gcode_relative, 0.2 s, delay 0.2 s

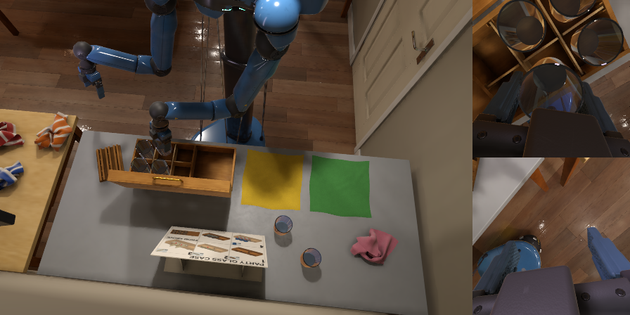R 325 -551 1001, 24 -6 -97, -24 -97 0, 93. L 410 -123 983, 20 -7 -98, -38 -92 -1, 74. Base. Camera 797 452 2255, -35 -18 -92, -46 89 0

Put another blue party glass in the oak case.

T2 G91 G1 X0.5 Y-1.8 Z-3.6 A0.0 B0.0 C0.0 S64.0
